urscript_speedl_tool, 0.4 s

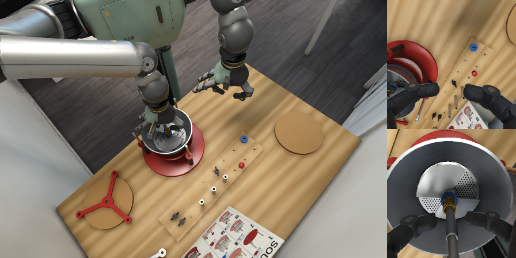R -148 689 336, -6 100 0, -98 -6 18, 32, tips 0 -26 129, 23 93 137, 0 24 131, -23 93 137. L 67 591 394, 0 100 -1, 93 0 -36, 28, tips 0 23 129, 23 -102 129, 0 -22 130, -23 -102 129. Base. Camera 873, -6 90 43, 100 7 0

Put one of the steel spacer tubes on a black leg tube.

speedl(in_tool([0.001, 0.003, -0.064, 0.00, 0.00, 0.00]), a=5) # right
rq_move(190) # right
set_thumb([0.000, 0.003, -0.001]) # right
set_index([0.000, 0.001, -0.002]) # right
set_middle([0.000, 0.000, 0.000]) # right
set_ring([0.000, 0.001, -0.002]) # right
speedl(in_tool([0.000, 0.000, 0.000, 0.00, 0.00, 0.00]), a=5) # left
rq_move(199) # left
set_thumb([0.000, 0.000, 0.000]) # left
set_index([0.000, 0.000, 0.000]) # left
set_middle([0.000, 0.000, 0.000]) # left
set_ring([0.000, 0.000, 0.000]) # left
set_base([0.000, 0.000, 0.000])
